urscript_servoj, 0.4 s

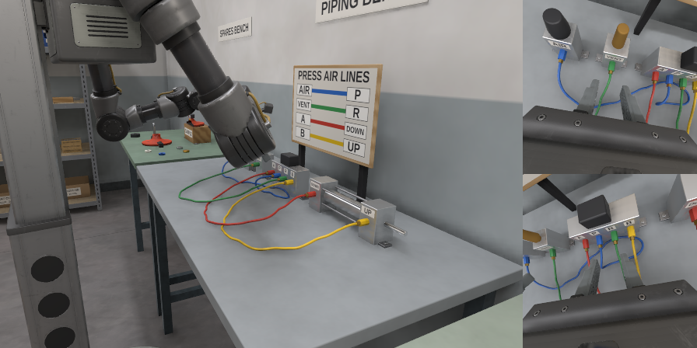R joints 28 11 -61 103 -23 -84 94, 489 3 140, 57 12 -81, -6 -98 -19, 36. L joints 3 14 -13 115 -27 -76 41, 509 215 140, 60 -5 -80, -9 -100 -1, 36. Torso joints 923. Base. Camera -84 -938 394, 50 82 -28, 86 -52 1
servoj([0.4924, 0.1897, -1.0703, 1.8061, -0.4029, -1.4657, 1.6382]) # right
rq_move(173) # right
servoj([0.0479, 0.2412, -0.2262, 2.0020, -0.4717, -1.3270, 0.7097]) # left
rq_move(170) # left
set_torso([0.923])
set_base([0.000, 0.000, 0.0000])

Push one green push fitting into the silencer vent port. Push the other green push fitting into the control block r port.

servoj([0.5279, 0.2233, -1.1506, 1.8363, -0.3640, -1.4560, 1.6900]) # right
servoj([0.0355, 0.3124, -0.3018, 2.0290, -0.3855, -1.2858, 0.7302]) # left
